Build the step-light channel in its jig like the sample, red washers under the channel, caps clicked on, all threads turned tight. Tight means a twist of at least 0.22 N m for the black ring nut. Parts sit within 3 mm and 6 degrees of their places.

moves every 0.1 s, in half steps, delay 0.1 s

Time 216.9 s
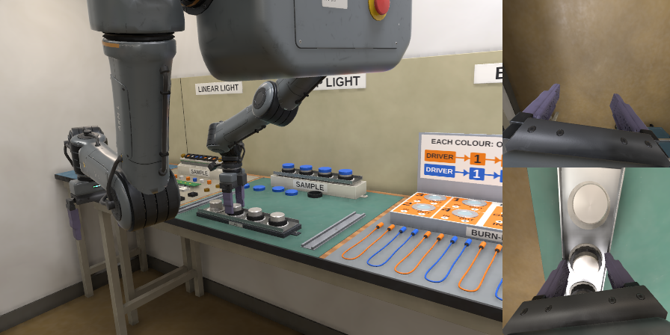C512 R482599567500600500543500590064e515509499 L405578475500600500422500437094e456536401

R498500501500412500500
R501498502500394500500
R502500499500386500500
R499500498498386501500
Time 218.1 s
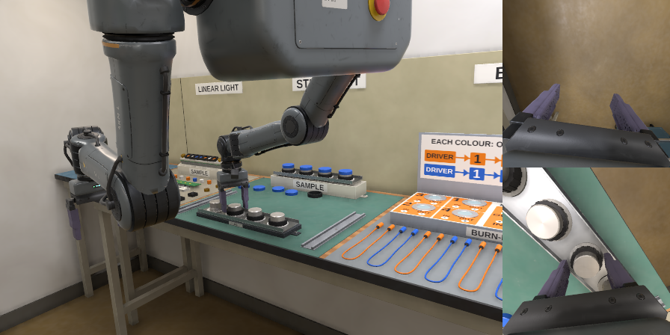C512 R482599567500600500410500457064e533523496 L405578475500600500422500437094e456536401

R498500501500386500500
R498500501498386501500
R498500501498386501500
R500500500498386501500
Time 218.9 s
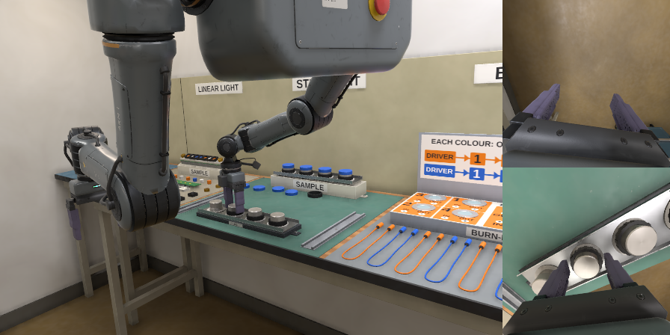C512 R481599567501600501559500419064e538517507 L405578475500600500422500437094e456536401

R500498500500386500500
R500500500500390500500
R500500500498406501500
R500500500498426501485
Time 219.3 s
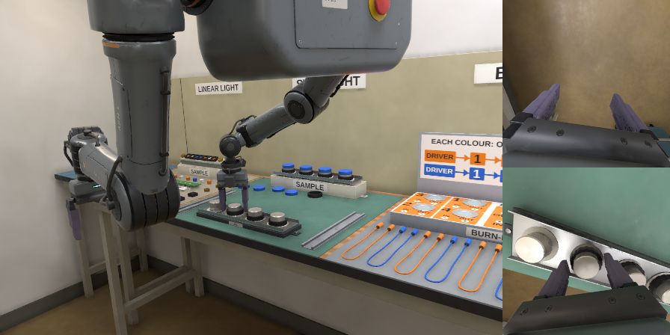C512 R481599567500600500600500491064e537510514 L405578475500600500422500437094e456536401

R500500500500454500500
R500500500500480500500
R500500500500494500500
hold
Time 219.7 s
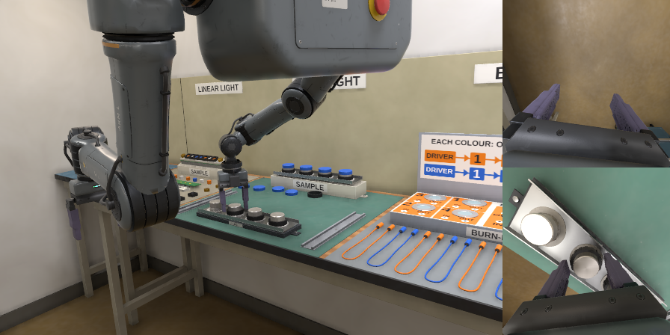C512 R481599567500600500598500521058e536507516 L405578475500600500422500437094e456536401

R500500500
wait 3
R500500500500530500500
R500500500500562500500e507518486
R500500500500586500500
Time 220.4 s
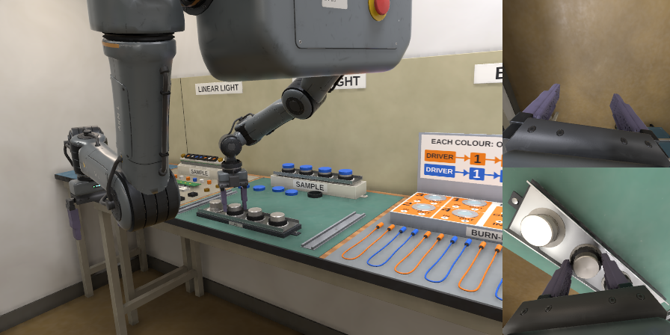C512 R481599567500600500599500512055e536507516 L405578475500600500422500437094e456536401

R500500500500602500500
R500500500500608500500
R500500500500610500500
R500500500500610500500e501534467
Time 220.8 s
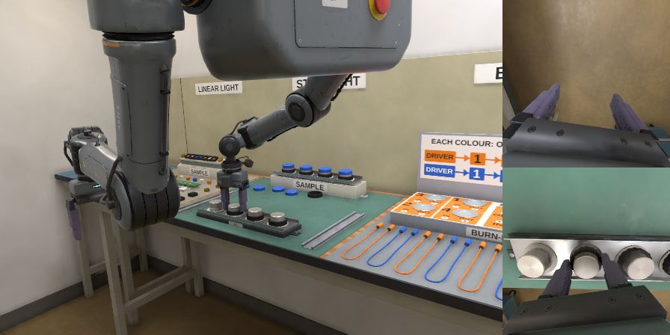C512 R481599567500600500582500442055e538513511 L405578475500600500422500437094e456536401

R498500501500610500500
R498500501500610500500
R498500501500610500500
R500500500500608500500
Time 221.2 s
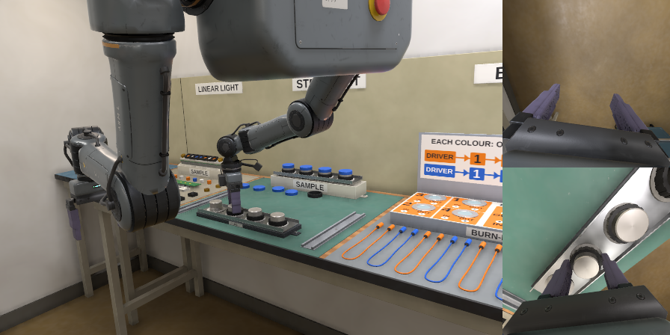C512 R481599567500600500511500401055e537519504 L405578474500600500422500437094e456536401

R501500502500608500500
R501500502500608500500
R499500503500610500500
R499500503502610499500
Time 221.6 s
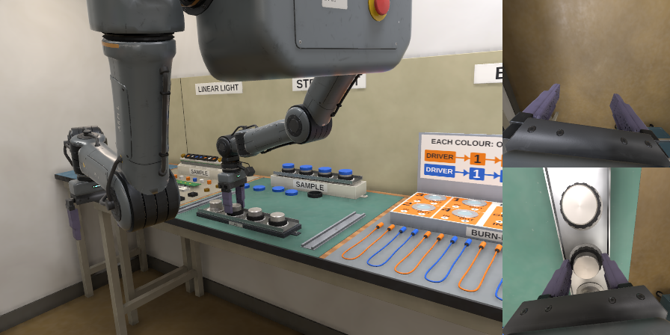C512 R481599567500600500433500425055e535522498 L405578474500600500422500437094e456536401

R501500502502610499500
R501500502502608499500
R501500502500608500500
R501500502500610500500
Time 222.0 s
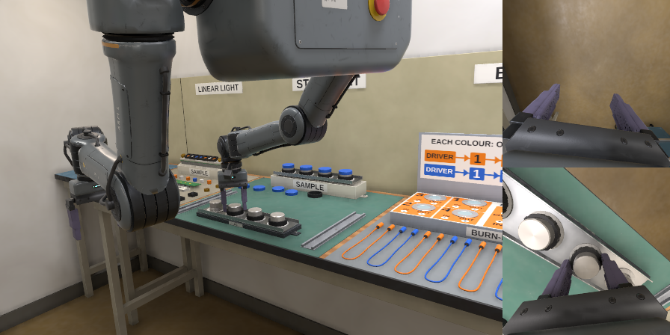C512 R481599567500600500400500500055e531523495 L405578474500600500422500437094e456536401

R501500502502610499500
R501500502502610499500
R501500502500610500500
R501500502500608500500
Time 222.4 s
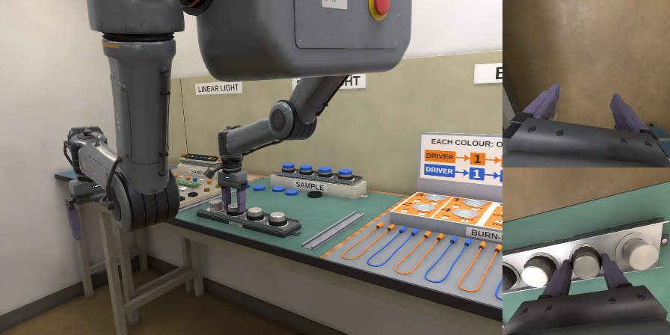C512 R481599567500600500434500575055e524519495 L405578474500600500422500437094e456536401

R501500502500606500500
R500500500500592500500
R500500500500576500500
R500500500500564500500
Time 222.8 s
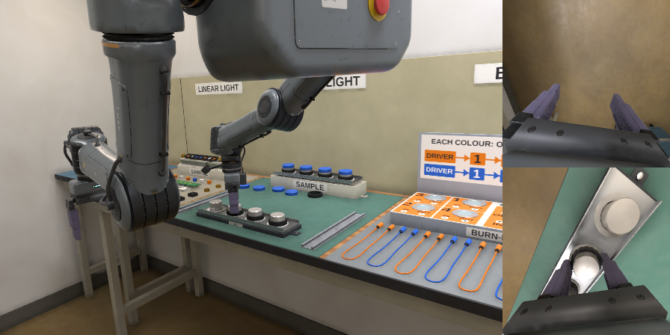C512 R481599567500600500506500600055e518513497 L405578475500600500422500437094e456536401

R500500500500554500500
R500500500500544500500
R500500500500534500500
R500500500500526500500
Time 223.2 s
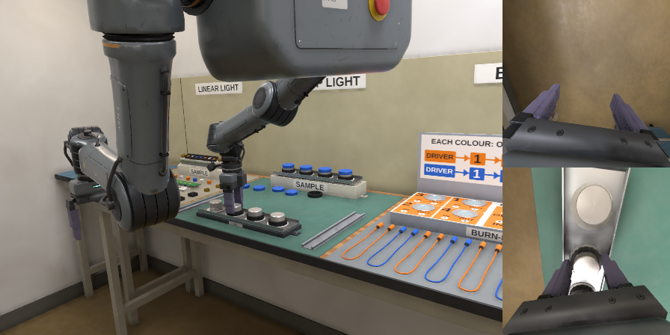C512 R481599567500600500544500590056e515509499 L405578475500600500422500437094e456536401

R500500500500518500500
hold
hold
R500500500500506500516
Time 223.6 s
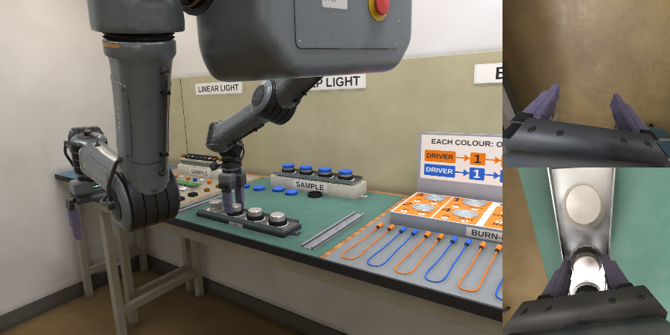C512 R481599567500600500554500584056e515508500 L405578475500600500422500437094e456536401

hold
R502500499500504500500
hold
hold
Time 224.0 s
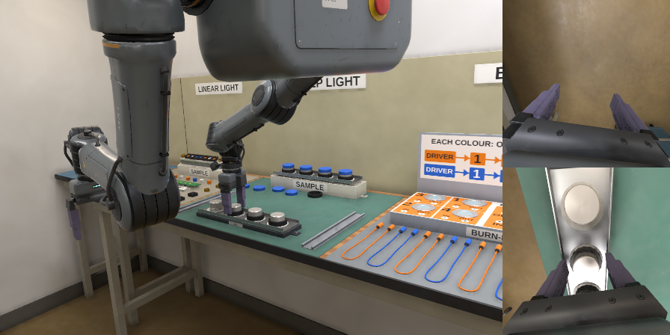C512 R482599568500600500555500583072e515508500 L405578475500600500422500437094e456536401

hold
R498492501
R498484501
R500470500
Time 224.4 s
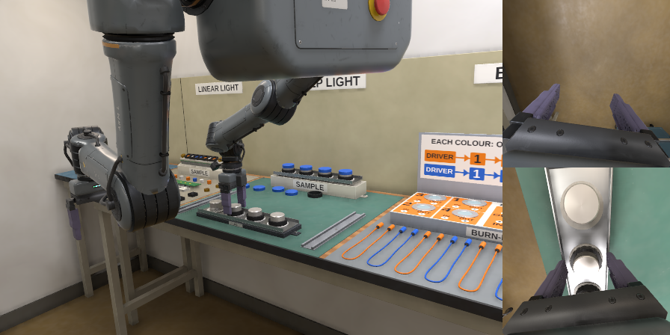C512 R482599567500600500556500583072e514508499 L405578475500600500422500437094e456536401

R500460500
R500466500
R500478500
hold
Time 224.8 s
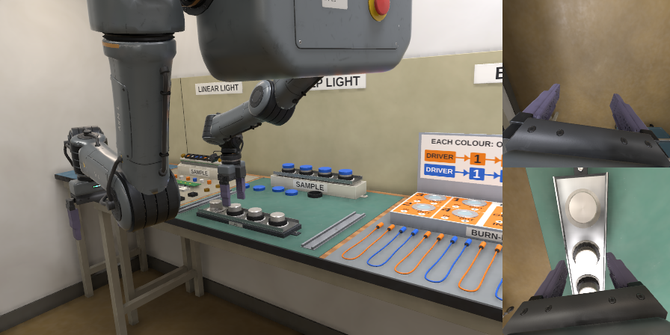C512 R481592567500600500556500583072e513508498 L405578475500600500422500437094e456536401

R500498500
hold
hold
B501496505
B504486518
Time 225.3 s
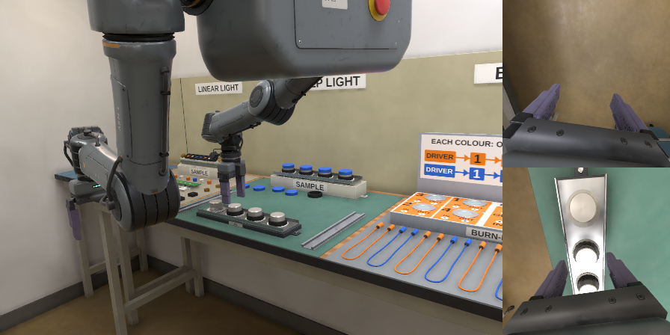C512 R481590567500600500556500583072e513508498 L405578475500600500422500437094e456536401

B509472535
B513461550
B516455558
B516454559
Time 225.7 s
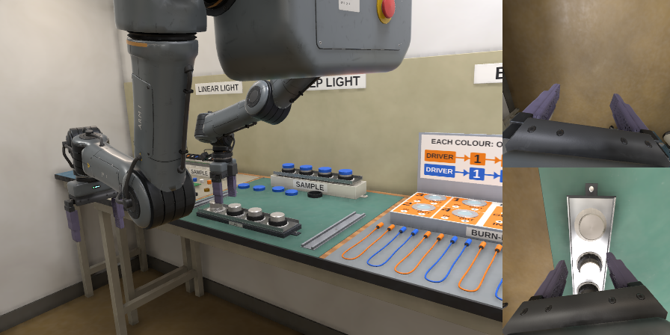C512 R472591572500600500547500588072e511508506 L405578472500600500428500430094e463536404

B514459552
B510469540
B505484522
hold
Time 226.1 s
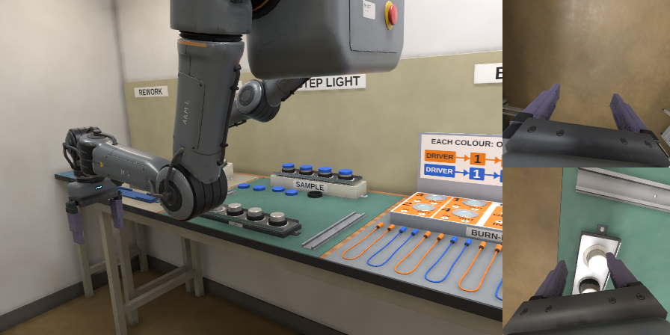C512 R457590579500600500533500594072e505508519 L407578470500600500440500420094e474536411

hold
hold
hold
hold
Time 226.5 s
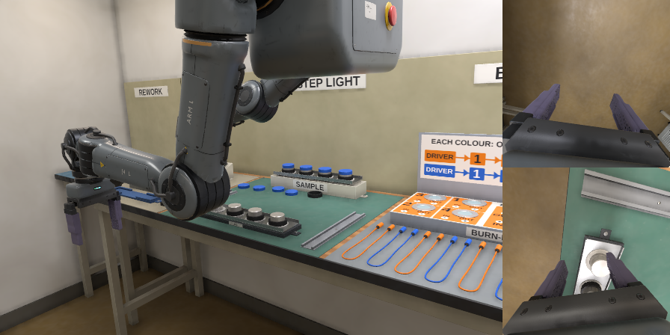C512 R455591578500600500532500595072e504508520 L406578469500600500441500419094e474536411

hold
R505498502500492500500
R516496506500480500500
R538496516500458500500
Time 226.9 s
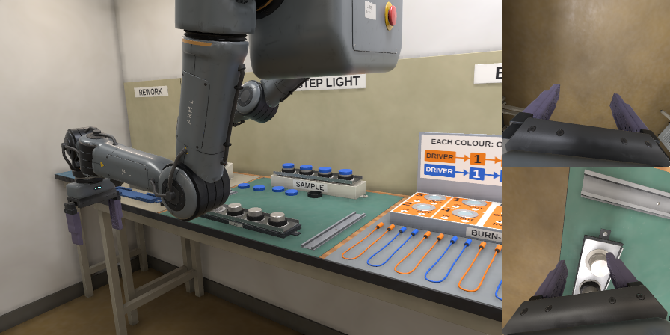C512 R456590579500600500529500596072e505509520 L406578469500600500441500419094e474536411

R557496525500434500500
R569494529500418500500
R575492531500410500500e577554517
R575492531500408500500e588552521
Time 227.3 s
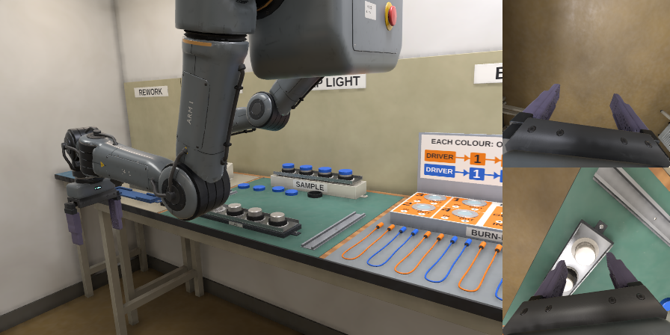C512 R467589583500600500484500599072e513517520 L406578469500600500441500419094e474536411

R575494531500408500500e587546519
R575494531500408500500e584538513
R575494531498410501500
R575492533500410500500
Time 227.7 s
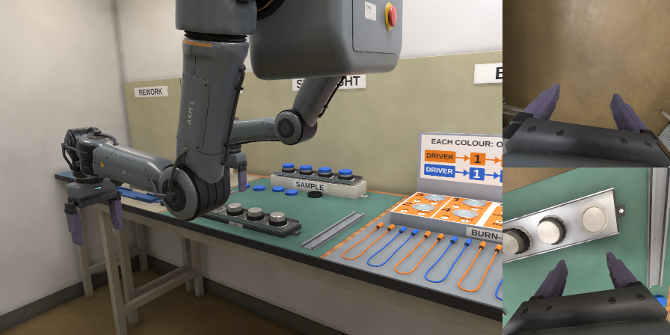C512 R483587590500600500424500565072e533528524 L406578469500600500441500419094e474536411

R574492533500410500500
R574494533500408500500
R575494533500408500500
R575492531500410500500
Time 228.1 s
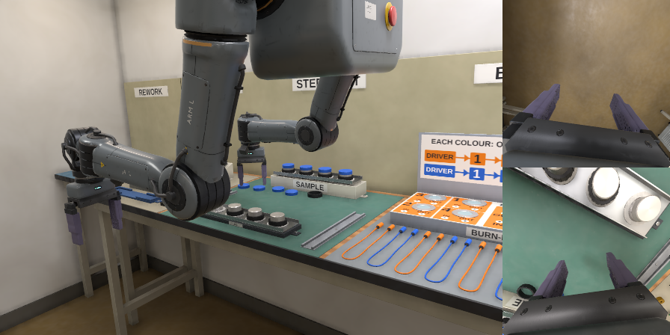C512 R500586597500600500400500500072e546532523 L406578469500600500441500419094e474536411

R575492531500410500500
R573494532500408500500
R574492533500408500500
R575492533500410500500
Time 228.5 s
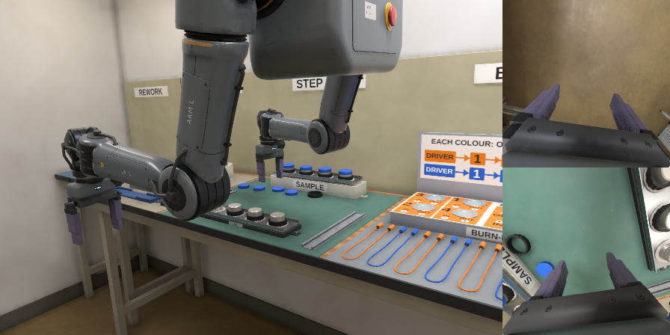C512 R517584604500600500424500435072e553534522 L406578469500600500441500419094e474536411

R575492533500410500500
R573494532500408500500
R573492532502408499500
R573492532502408499500
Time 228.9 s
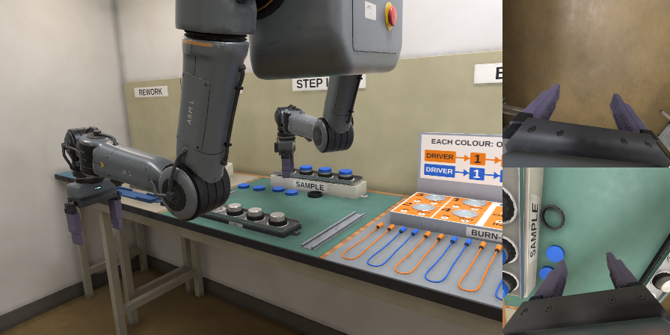C512 R533582611500600499483499401072e556534524 L406578469500600500441500419094e474536411

R575492531500410500500
R572492530500412500500
R565496528500418500500
R548506520500440500500
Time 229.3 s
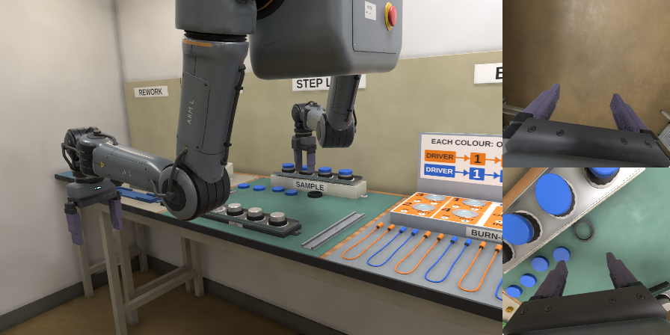C512 R550580618500600500550500414072e559532529 L406578469500600500441500419094e474536411

R530520513500462500500
R513544505500482500500
R504560500
R501566497
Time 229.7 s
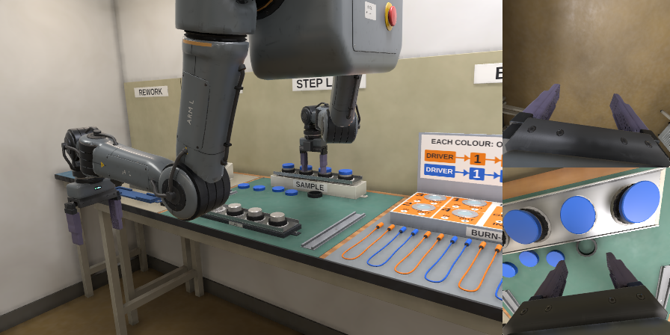C512 R557585621500600500576500435072e563530533 L406578469500600500441500419094e474536411

R500562500
R501544502
R500524500
hold
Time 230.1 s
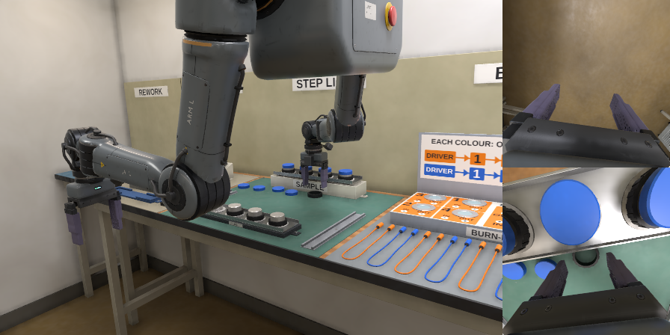C512 R557598621500600500576500434072e567529534 L406578469500600500441500419094e474536411

R498502501
hold
hold
hold
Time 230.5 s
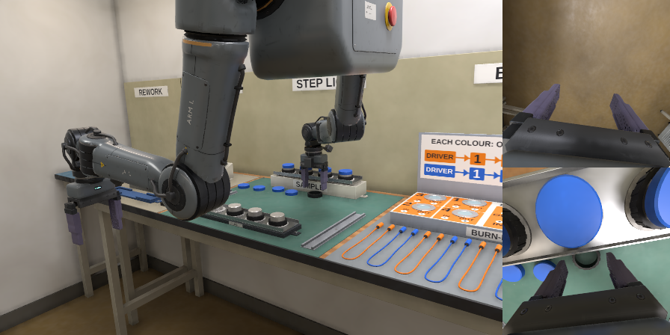C512 R557599621500600500575500434072e567529534 L406578469500600500441500419094e474536411

R500504500
R498510501
R500520500
R500526500
R500524500
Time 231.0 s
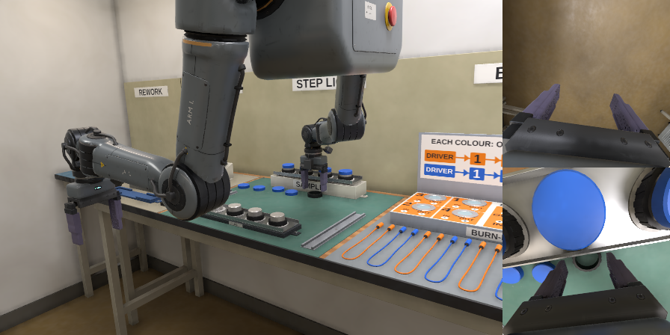C512 R557602621500600500576500434072e568529535 L406578469500600500441500419094e474536411

R500514500
hold
hold
R500500500500500500478
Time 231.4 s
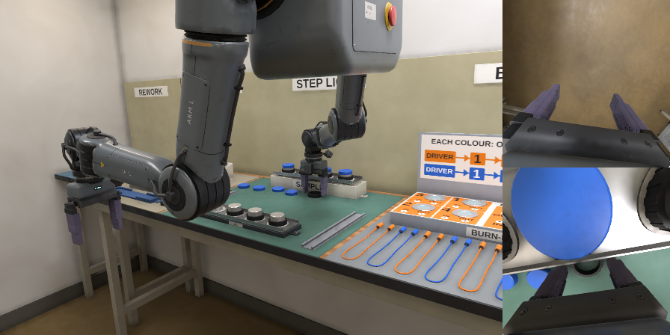C512 R557605621500600500575500434072e569528536 L406578469500600500441500419094e474536411

hold
hold
hold
hold
hold
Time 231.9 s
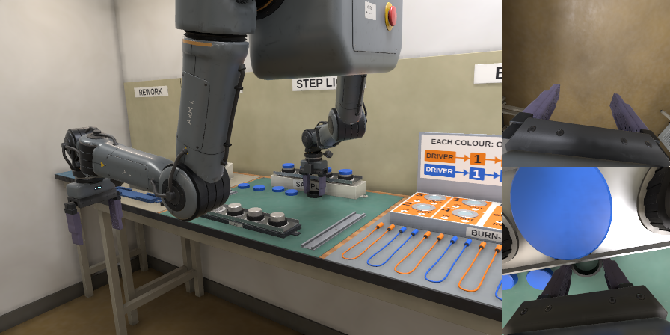C512 R557605621500600500575500434056e569528536 L406578469500600500441500419094e474536411

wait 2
R500488500
R500472500
R500446500
R500424500
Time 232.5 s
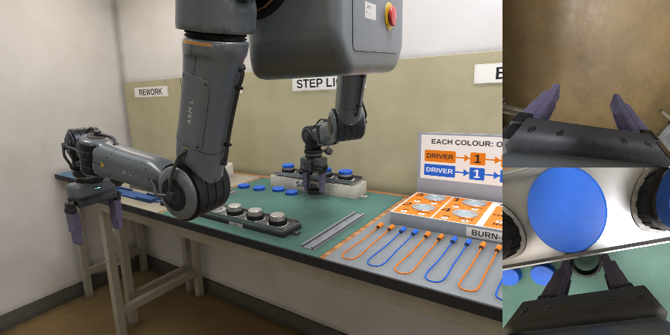C512 R557601621500600500575500434056e568529535 L406578469500600500441500419094e474536411

R500414500
R497414499500498500500
R487432495500492500500
R471454489497484499500
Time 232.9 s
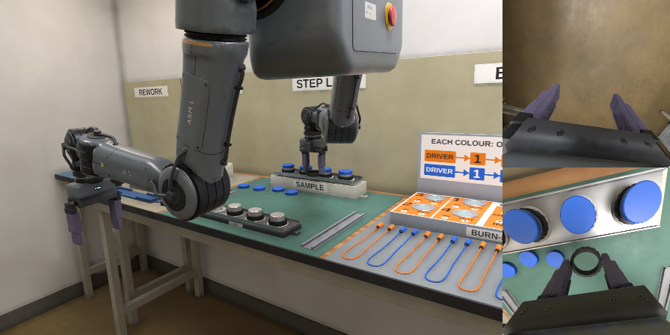C512 R557582621500600501576501435056e563530533 L406578469500600500441500419094e474536411

R441482475497466499500
R411502462500448500500e467512471
R394514452500438500500e467512464
R389516450498434501500
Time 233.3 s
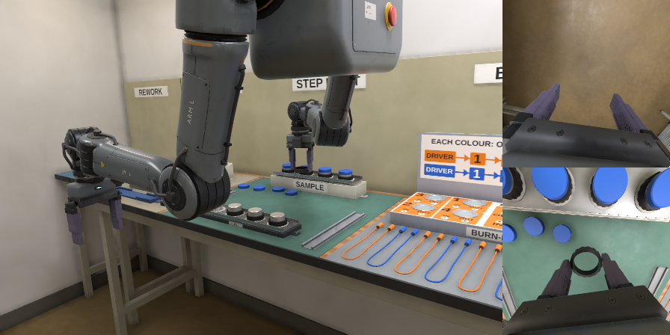C512 R542579615500600500592500461056e556531529 L406578469500600500441500419094e474536411

R388514453498432501500
R389512455501434502500
R388512453501434502500
R389512450498434501500
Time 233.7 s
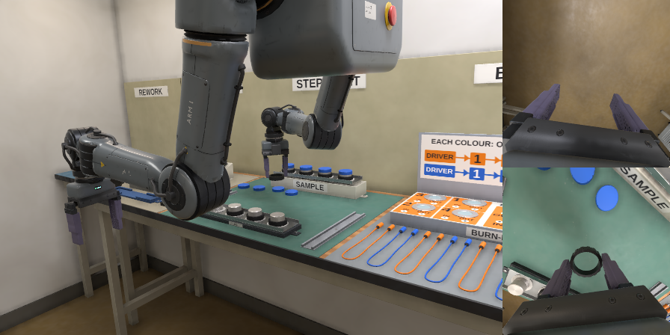C512 R517582604500600500599500512056e548532525 L406578469500600500441500419094e474536411

R390512452498434501500
R388514453500434500500
R388512453500434500500
R390512452499434503500
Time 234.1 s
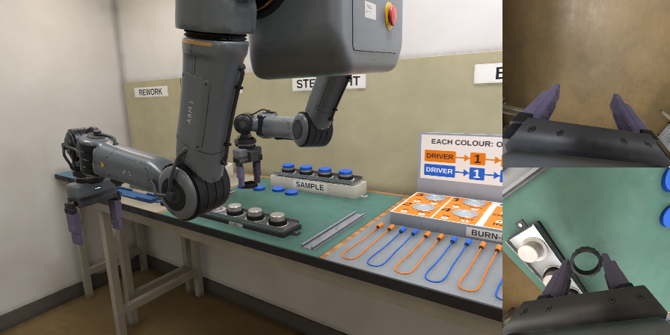C512 R492585593501600500580499560056e542530525 L406578469500600500441500419094e474536411

R392512453499436503500
R400512456498440501500e463472525
R425508469498454501500
R452506480501472502500
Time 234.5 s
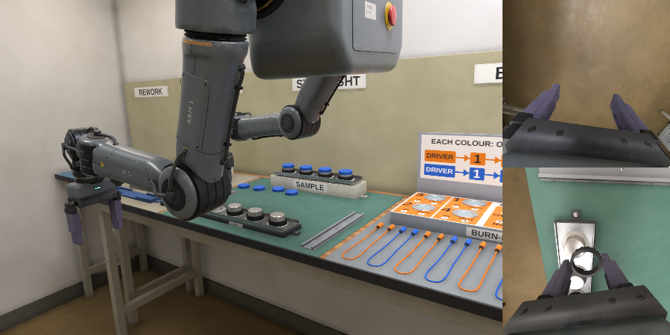C512 R469588584501600500544500590056e534524531 L406578469500600500441500419094e474536411

R477508493501488502500
R493510499500496500500
R500508500
R500506500
